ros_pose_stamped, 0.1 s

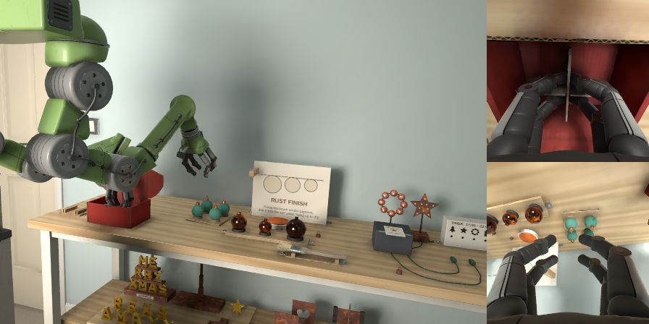R 545 -321 236, 49 -8 -87, 17 99 0, 32, tips 18 -24 146, 18 24 147, -18 24 147, -18 -25 147. L 545 22 48, 0 0 -100, -1 100 0, 0, tips 18 8 146, 18 -7 146, -18 -7 146, -18 7 147. Base. Camera -642 -819 477, 95 28 -16, 29 -96 5
right_pose: {position: {x: 0.5452, y: -0.3210, z: 0.2359}, orientation: {x: 0.081, y: 0.963, z: -0.021, w: 0.257}}
right_gripper: {position: 0.0323}
right_thumb: {thumb_x: 0.0184, thumb_y: -0.0242, thumb_z: 0.1464}
right_index: {index_x: 0.0184, index_y: 0.0241, index_z: 0.1465}
right_middle: {middle_x: -0.0184, middle_y: 0.0241, middle_z: 0.1465}
right_ring: {ring_x: -0.0184, ring_y: -0.0246, ring_z: 0.1466}
left_pose: {position: {x: 0.5449, y: 0.0216, z: 0.0478}, orientation: {x: -0.005, y: 1.000, z: 0.000, w: 0.001}}
left_gripper: {position: 0.0000}
left_thumb: {thumb_x: 0.0184, thumb_y: 0.0077, thumb_z: 0.1458}
left_index: {index_x: 0.0184, index_y: -0.0067, index_z: 0.1460}
left_middle: {middle_x: -0.0184, middle_y: -0.0073, middle_z: 0.1464}
left_ring: {ring_x: -0.0184, ring_y: 0.0067, ring_z: 0.1466}
base: {forward: 0.0000, left: 0.0000, turn_left: 0.000}

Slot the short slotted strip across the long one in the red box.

right_pose: {position: {x: 0.5860, y: -0.2995, z: 0.2069}, orientation: {x: 0.068, y: 0.964, z: -0.017, w: 0.256}}
right_gripper: {position: 0.0339}
right_thumb: {thumb_x: 0.0184, thumb_y: -0.0246, thumb_z: 0.1463}
right_index: {index_x: 0.0184, index_y: 0.0251, index_z: 0.1465}
right_middle: {middle_x: -0.0184, middle_y: 0.0251, middle_z: 0.1465}
right_ring: {ring_x: -0.0184, ring_y: -0.0254, ring_z: 0.1465}
left_pose: {position: {x: 0.5453, y: 0.0217, z: 0.0470}, orientation: {x: -0.005, y: 1.000, z: 0.000, w: -0.001}}
left_thumb: {thumb_x: 0.0184, thumb_y: 0.0084, thumb_z: 0.1455}
left_index: {index_x: 0.0184, index_y: -0.0074, index_z: 0.1459}
left_middle: {middle_x: -0.0184, middle_y: -0.0080, middle_z: 0.1462}
left_ring: {ring_x: -0.0184, ring_y: 0.0075, ring_z: 0.1464}
